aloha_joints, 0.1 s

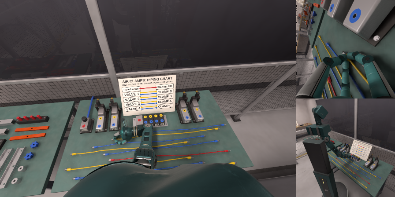R joints 38 20 40 86 -100 60, 468 -24 20, 37 69 -62, -29 -55 -79, 3, tips 0 -3 152, 11 7 152, -12 7 152. Torso joints 791. Base. Head -34 51. Camera 92 -43 831, 52 -35 -78, -56 -83 0
[0.667, 0.353, 0.699, 1.506, -1.744, 1.048, 0.02, 0.000, -0.003, 0.152, 0.011, 0.007, 0.152, -0.012, 0.007, 0.152, 0.791, 0.000, 0.000, 0.000, -0.593, 0.889]

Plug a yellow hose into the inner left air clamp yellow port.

[0.665, 0.353, 0.696, 1.507, -1.742, 1.042, 0.00, 0.000, 0.002, 0.150, 0.004, 0.002, 0.149, -0.004, 0.003, 0.149, 0.791, 0.000, 0.000, 0.000, -0.592, 0.889]
